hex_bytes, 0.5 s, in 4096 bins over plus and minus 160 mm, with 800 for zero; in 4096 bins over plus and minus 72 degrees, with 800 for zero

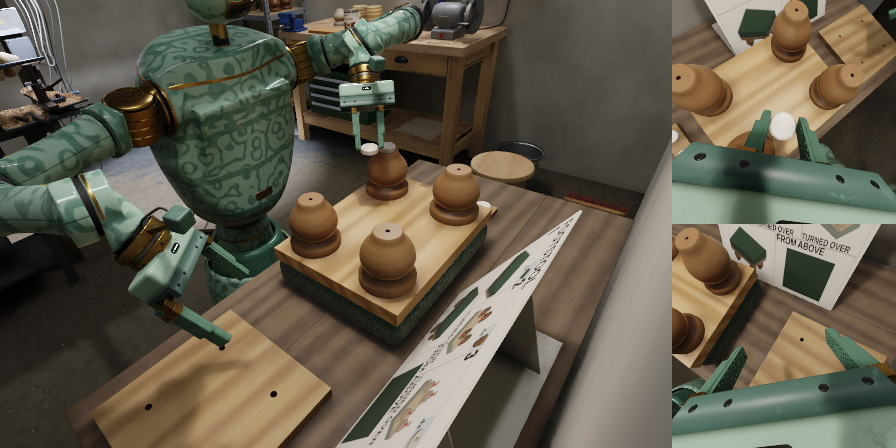R -175 390 374, 61 79 -1, -1 0 -100, 110. L 46 338 751, 1 82 -57, -100 1 0, 36. Base. Camera 568, -4 58 81, 100 7 0

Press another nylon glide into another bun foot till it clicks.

800800800800800800000AE7CB4A6978A7F98A2C36800800800
